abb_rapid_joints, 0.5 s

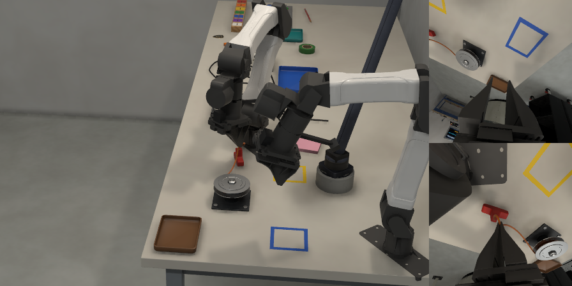R joints 30 -29 138 66 89 21, 159 -222 67, 8 6 -99, -16 99 5, 2. L joints 39 -9 105 61 84 16, 263 98 161, 24 -33 -91, 43 88 -20, 30. Camera 1140 1211 1037, -46 -74 -49, -85 53 1
T_ROB_R: MoveAbsJ [30.2,-29.5,138.0,65.7,89.4,21.3], vmax, fine, tool0;
T_ROB_R: g_MoveTo 1.7;
T_ROB_L: MoveAbsJ [38.9,-9.2,105.2,60.7,84.1,16.1], vmax, fine, tool0;
T_ROB_L: g_MoveTo 30.4;

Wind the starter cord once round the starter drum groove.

T_ROB_R: MoveAbsJ [51.0,-26.6,142.1,58.0,89.5,22.9], vmax, fine, tool0;
T_ROB_R: g_MoveTo 0.0;
